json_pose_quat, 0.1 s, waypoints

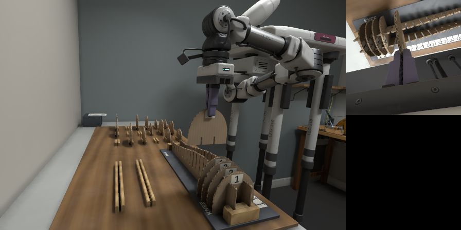R 600 369 228, 0 -1 -100, -1 -100 1, 3. Base. Camera 842 786 286, -31 -94 -16, -95 30 5
{"arm": {"position": [0.600, 0.369, 0.228], "rotation": [0.003, 1.000, -0.006, 0.001], "gripper": 0.003}, "base": [0.000, 0.000, 0.000]}

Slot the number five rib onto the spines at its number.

{"arm": {"position": [0.592, 0.401, 0.209], "rotation": [0.001, 1.000, 0.002, 0.003], "gripper": 0.000}}
